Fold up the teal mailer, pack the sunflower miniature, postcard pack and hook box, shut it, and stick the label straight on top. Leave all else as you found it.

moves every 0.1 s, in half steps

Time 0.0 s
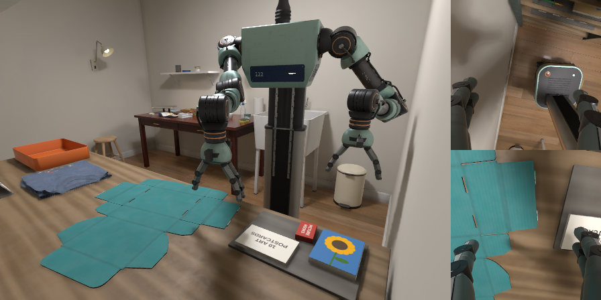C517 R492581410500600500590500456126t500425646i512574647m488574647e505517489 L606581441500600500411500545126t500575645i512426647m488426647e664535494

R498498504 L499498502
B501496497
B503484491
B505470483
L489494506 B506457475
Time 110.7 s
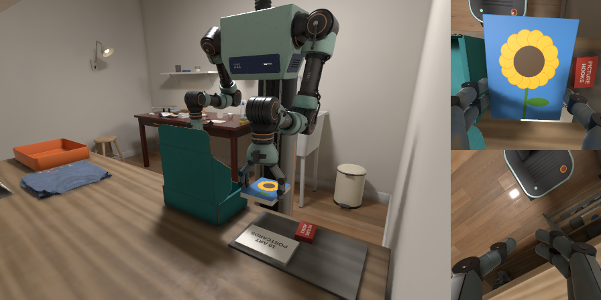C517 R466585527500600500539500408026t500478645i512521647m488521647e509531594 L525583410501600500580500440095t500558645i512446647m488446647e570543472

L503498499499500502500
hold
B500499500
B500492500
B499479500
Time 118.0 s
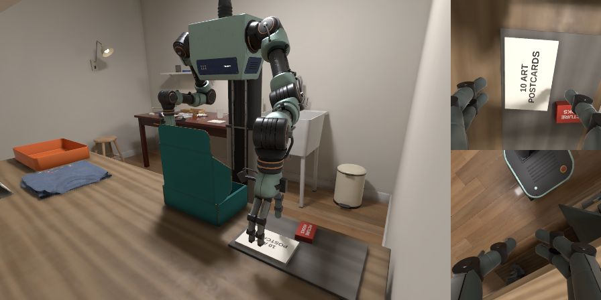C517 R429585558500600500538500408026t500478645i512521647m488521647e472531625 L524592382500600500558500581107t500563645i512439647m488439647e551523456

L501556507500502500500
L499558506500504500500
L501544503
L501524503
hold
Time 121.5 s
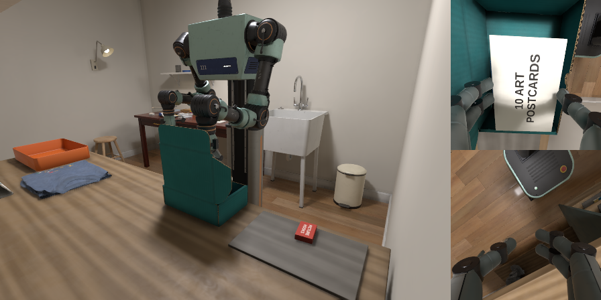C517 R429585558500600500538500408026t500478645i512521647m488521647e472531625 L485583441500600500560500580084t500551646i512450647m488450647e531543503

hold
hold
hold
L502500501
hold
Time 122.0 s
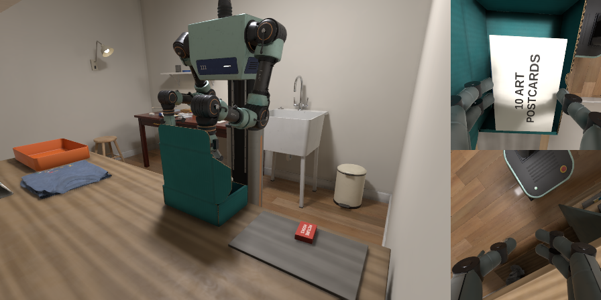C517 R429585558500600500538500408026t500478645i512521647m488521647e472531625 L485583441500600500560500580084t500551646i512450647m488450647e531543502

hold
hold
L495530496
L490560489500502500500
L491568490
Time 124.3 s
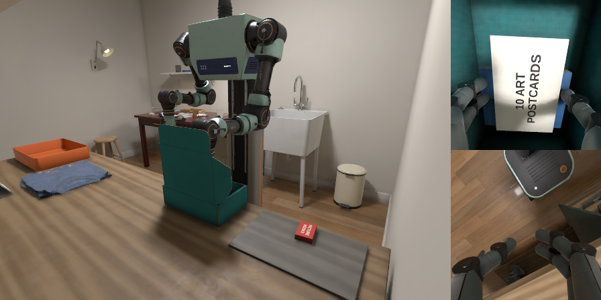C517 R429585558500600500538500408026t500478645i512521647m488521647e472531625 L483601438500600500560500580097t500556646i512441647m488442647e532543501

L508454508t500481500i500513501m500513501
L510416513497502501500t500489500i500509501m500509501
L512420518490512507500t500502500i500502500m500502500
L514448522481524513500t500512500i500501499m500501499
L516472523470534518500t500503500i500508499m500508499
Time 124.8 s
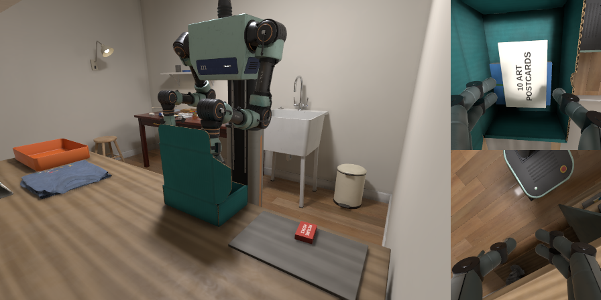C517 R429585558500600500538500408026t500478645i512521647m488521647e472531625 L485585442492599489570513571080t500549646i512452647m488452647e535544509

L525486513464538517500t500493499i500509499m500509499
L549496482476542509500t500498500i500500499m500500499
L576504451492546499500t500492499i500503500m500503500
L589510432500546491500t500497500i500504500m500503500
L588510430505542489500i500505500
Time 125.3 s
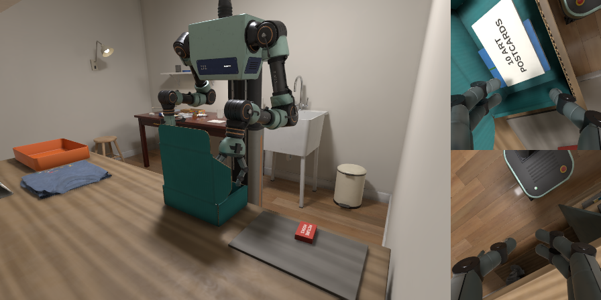C517 R429585558500600500538500408026t500478645i512521647m488521647e472531625 L502586432483597482591523534064t500540646i512459647m488459647e561543504

L586508433505542489500t500491499i500509499m500510499
L588508434505544489500t500498500i500502500m500502500
L587508436505542489500t500502500
L586506433503542488500i500498500
L590508430504542486500t500506500i500498500m500498500
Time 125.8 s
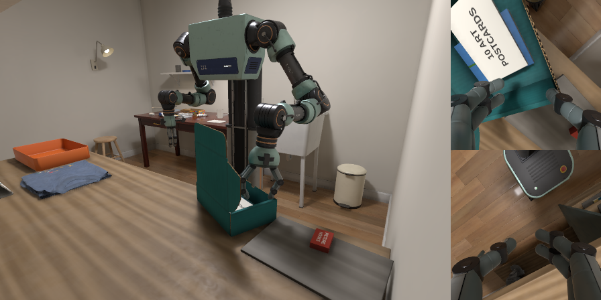C517 R429585558500600500538500408026t500478645i512521647m488521647e472531625 L526588414488599493599512496054t500533645i512462646m488463647e583530481

L590510430504542486500t500506500
L589512432503542488500t500511501
L586510433503544488500t500503500
L585508437503542488500t500499500
L578506443503540488500
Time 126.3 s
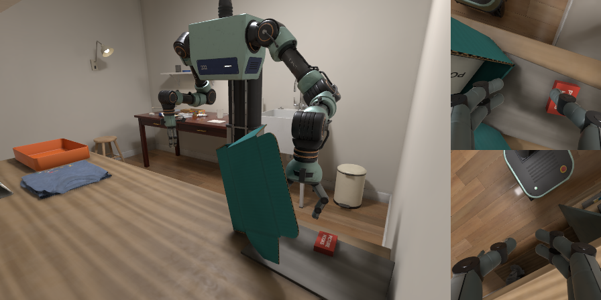C517 R429585558500600500538500408026t500478645i512521647m488521647e472531625 L551591396497600500591502458063t500541645i512462646m488462647e585521469

L546502466501526492500t500498500
L512500492
hold
hold
hold
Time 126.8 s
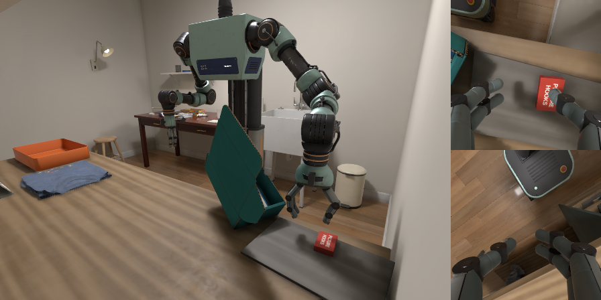C517 R429585558500600500538500408026t500478645i512521647m488521647e472531625 L555592393500600500587500451061t500540645i512462646m488462647e583520466

hold
L499496502
hold
L499496502
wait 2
L498458504505522504500t500492500i500508500m500508500
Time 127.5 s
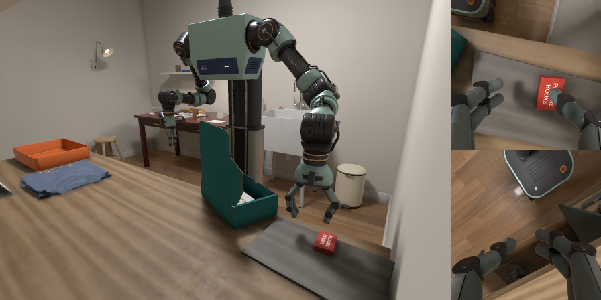C517 R429585558500600500538500408026t500478645i512521647m488521647e472531625 L554591393499600501586501449061t500540645i512462646m488462647e583520466

L493422506509544510500t500488500i500512500m500512500
L470430518510548511500t500488500i500512500m500512500
L446454533509542509500t500497500i500503500m500503500
L426482544508532506500t500488497i500509498m500509498
L415500548507526505500t500497500i500502500m500502500
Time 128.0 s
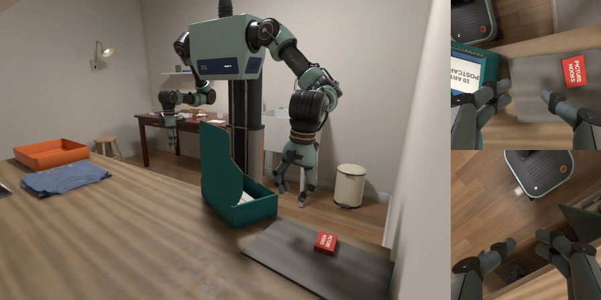C517 R429585558500600500538500408026t500478645i512521647m488521647e472531625 L541578400494599510560512421034t500525644i512475646m488475646e584518464

L413508549507522505500t500488497i500509498m500509498
L417510549505522504500t500502501i500499501m500499501
L431514542503518503500t500503501
L443520536503514503500
L465528524503508503500
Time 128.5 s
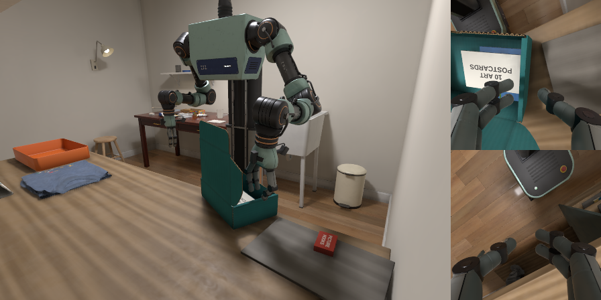C517 R429585558500600500538500408026t500478645i512521647m488521647e472531625 L522583411492599515545517413033t500525645i512475647m488475647e570529469

L486536511
L498538505
L500538504
L499538506
L499534506t500496500i500504500m500504500
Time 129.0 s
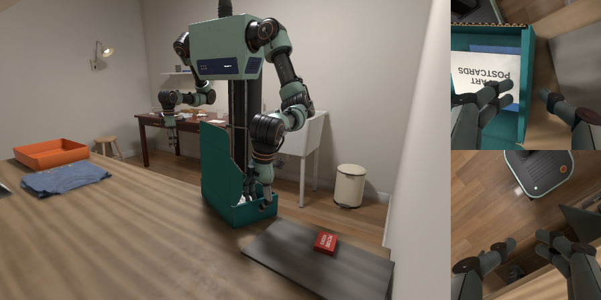C517 R429585558500600500538500408026t500478645i512521647m488521647e472531625 L521594412492598516545518413034t500526645i512475647m488475647e565532472

L498520504i500505500m500505500
Lt500496500i500505500m500505500
Lt500496500i500505500m500505500
Lt500496500i500505500m500505500
Lt500496500i500505500m500505500
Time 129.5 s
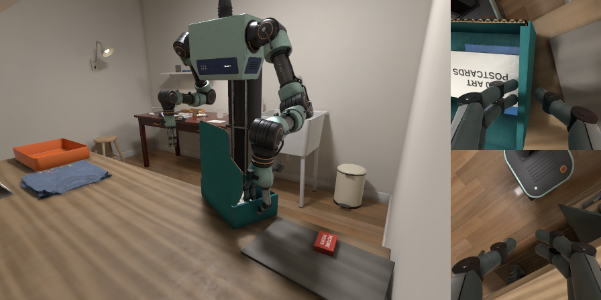C517 R429585558500600500538500408026t500478645i512521647m488521647e472531625 L521596412492598516545518413020t500519645i512482647m488482647e564532472

Lt500496500i500505500m500505500
L501498503t500496500i500505500m500505500
Lt500496500i500505500m500505500
Lt500496500i500505500m500505500
Lt500496500i500505500m500506500
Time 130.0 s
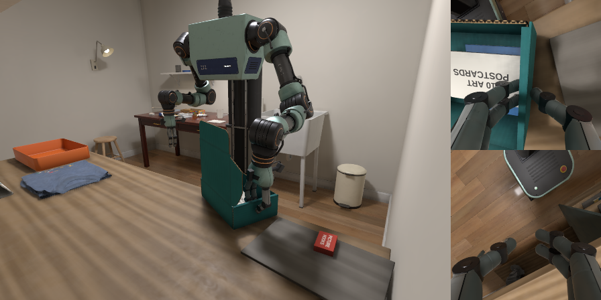C517 R429585558500600500538500408026t500478645i512521647m488521647e472531625 L521596412492598516545518413008t500514645i512489647m488489647e565532472

Lt500496501i500500499m500500499
Lt500496498i500504498m500505498
Lt500487493i500512494m500512494
Lt500478487i500520491m500520491
Lt500477487i500520491m500521490
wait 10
L498496504
L487496510500490500500
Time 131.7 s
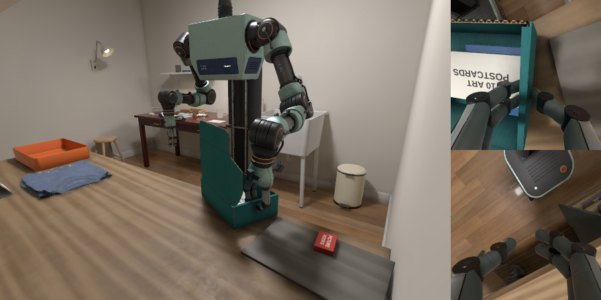C517 R429585558500600500538500408026t500478645i512521647m488521647e472531625 L521596412492598516545518412004t500511644i512491646m488491646e564532472

L475496517500480500500
L468496523500476500500
L467496525500476500500
L468496523500476500500
L468498523500476500500
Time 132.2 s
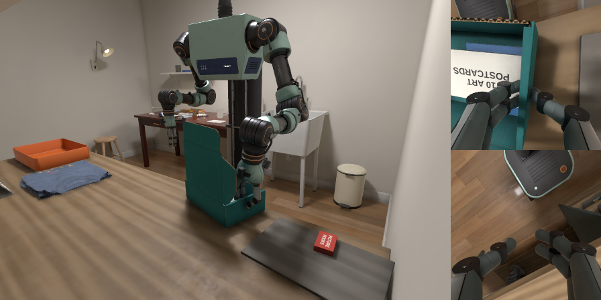C517 R429585558500600500538500408026t500478645i512521647m488521647e472531625 L512595417489598514562518424004t500511644i512491646m488490646e562535477

L469498521500476500500
L469496521500474500500
L469496521500474500500
L471496522500478500500t500482491i500514494m500515493
L483496514500488500500t500494497i500505498m500505498
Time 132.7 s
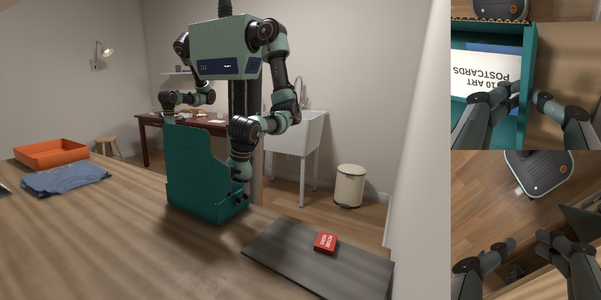C517 R429585558500600500538500408026t500478645i512521647m488521647e472531625 L504595423486598511578517440004t500511644i512491646m488490646e557538482

Lt500501500i500499500m500499500
Lt500502500i500498500m500498500
Lt500503500i500497500m500497500
Lt500504500i500496500m500496500
Lt500509500i500491500m500491500
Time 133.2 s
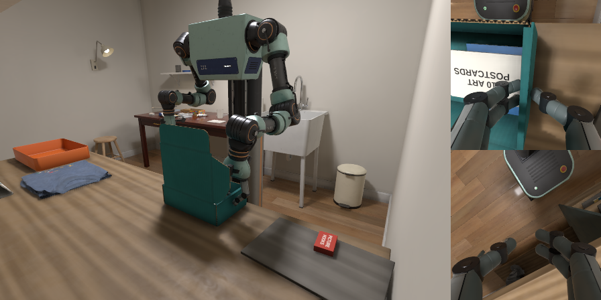C517 R429585558500600500538500408026t500478645i512521647m488521647e472531625 L503595423486598511579518441011t500515645i512487646m488487647e557539482

Lt500506500
hold
Lt500501501
L502494501500496500500
L505468502503486503500
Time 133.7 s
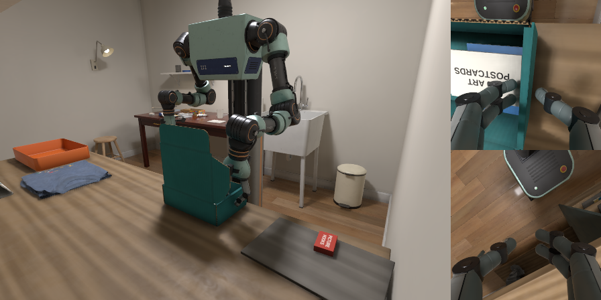C517 R429585558500600500538500408026t500478645i512521647m488521647e472531625 L503595423486598511580518442025t500522645i512480647m488479647e557539482

L510440502507476505500
L513428501509470504500
L511432500509470504500
L506456501505482502500
hold
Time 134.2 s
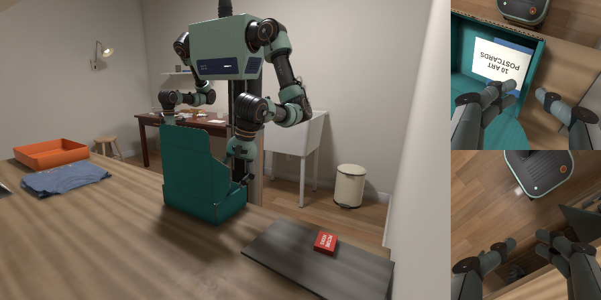C517 R429585558500600500538500408026t500478645i512521647m488521647e472531625 L505580423480597513590523463026t500522646i512479647m488479647e566535477

L499496502
hold
L505498498t500504500i500496500m500496500
L536500479495504496500t500512500i500488500m500488500
L568500460491510490500t500517500i500483500m500483500
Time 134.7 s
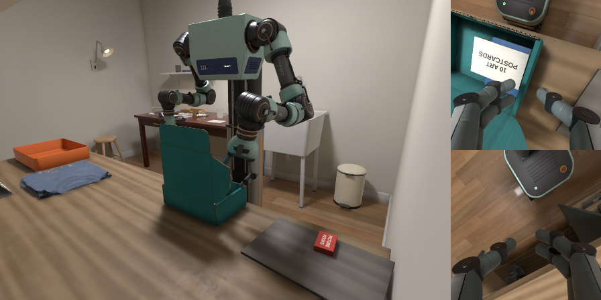C517 R429585558500600500538500408026t500478645i512521647m488521647e472531625 L508579421482598512590522462033t500526646i512476647m488475647e568533476

L581504451490514487500
L579508445490514487500
L571518439490512489500i500496500
L559528436491512490500
L550538430491514490500
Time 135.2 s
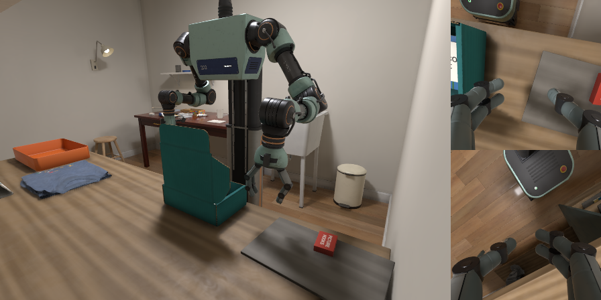C517 R429585558500600500538500408026t500478645i512521647m488521647e472531625 L529584405493600506586509449060t500539646i512462647m488462647e574527469

L540544430492514492500
L534548434492512492500
L530546443494510493500
L521544463495506496500
L506542485
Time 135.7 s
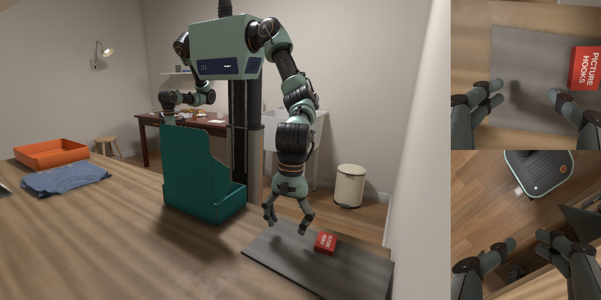C517 R429585558500600500538500408026t500478645i512521647m488521647e472531625 L538597388499600502581502441060t500539646i512462647m488462647e564525462

L501538498496502498500
L496534505
L487520514498496499500
L478506525498492499500
L470506533500492500500
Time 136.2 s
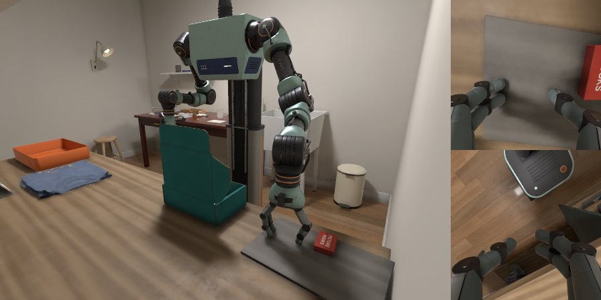C517 R429585558500600500538500408026t500478645i512521647m488521647e472531625 L536604390500600500582500442058t500539646i512464646m488464646e561527463

L469506535500492500500m500497501
L469506535500492500500i500496501m500496501
L470502533500492500500
L481480522m500495501
L493454510i500500499m500499500
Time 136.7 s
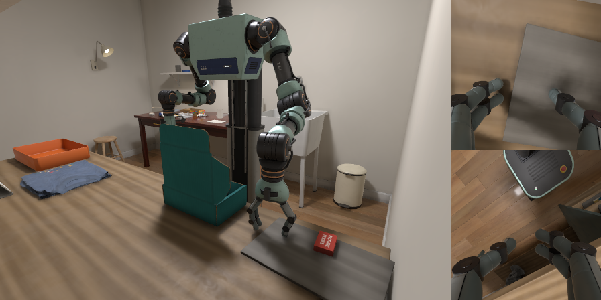C517 R429585558500600500538500408026t500478645i512521647m488521647e472531625 L529602397500600500585500448062t500540646i512461647m488461647e562531468

L499440502i500501500m500501500
L500442504
L501464503
hold
L499496502
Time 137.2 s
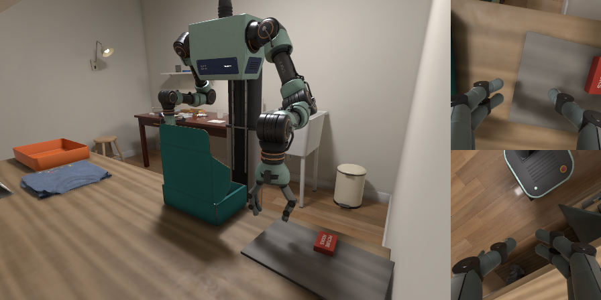C517 R429585558500600500538500408026t500478645i512521647m488521647e472531625 L529592397500600500585500448061t500540646i512462647m488461647e566529468

hold
L505500498
L526508476500506500500
L546516455500514500500
L545526457500512500500
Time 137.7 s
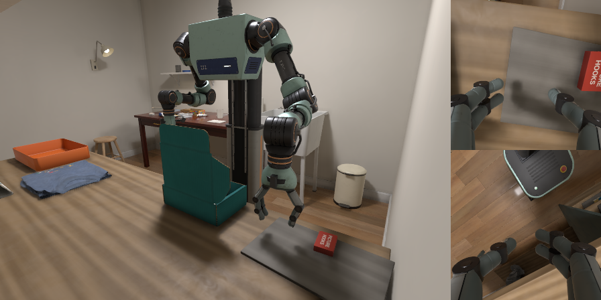C517 R429585558500600500538500408026t500478645i512521647m488521647e472531625 L534594392500600500582500443061t500540646i512462647m488461647e565527464

L532532473500508500500
L516534489
L504532500
L498532504
L496530505
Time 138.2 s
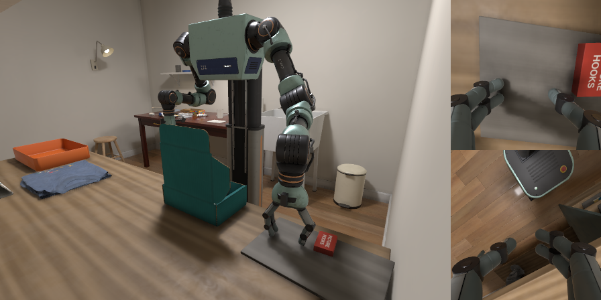C517 R429585558500600500538500408026t500478645i512521647m488521647e472531625 L538603388500600501580501441061t500540646i512462647m488461647e561526461

L491518511498498499500
L482518521500496500500i500499500
L477518527501494498500
L473518532503494499500i500494501m500495501
L474516534503494499500i500492501m500492501
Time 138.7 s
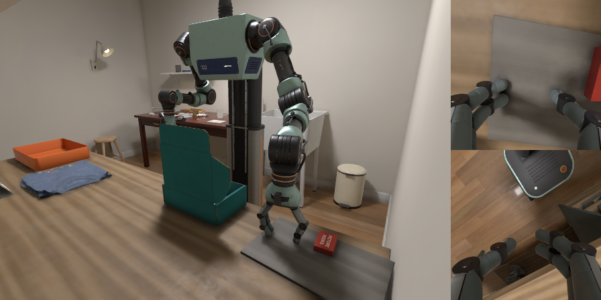C517 R429585558500600500538500408026t500478645i512521647m488521647e472531625 L534604391500600499582500443058t500542646i512467645m488468646e561528464

L474516534502492501500t500496499m500490501
L474516534502492501500i500491502m500489502
L475512531503494499500t500496500i500490502m500489502
L486486522i500499500m500495500
L494458513t500493500i500503499m500502499
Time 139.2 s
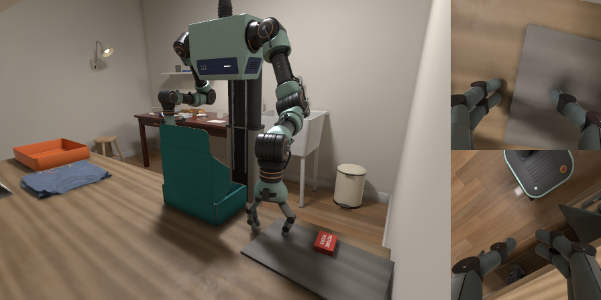C517 R429585558500600500538500408026t500478645i512521647m488521647e472531625 L528603397501600500585499447066t500540645i512458647m488457647e561531469

L499436502t500498500m500504499
L501434503t500501500
L500458504i500501500m500502500
hold
Lt500501500
